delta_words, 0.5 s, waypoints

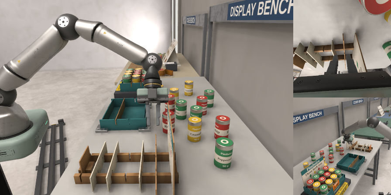R 7 337 616, -3 84 -55, 100 1 -4, 22. Base. Camera 449, -2 36 93, 100 5 0

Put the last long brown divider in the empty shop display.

R right 7 down 1 near 11 tipaway 0 B500500500
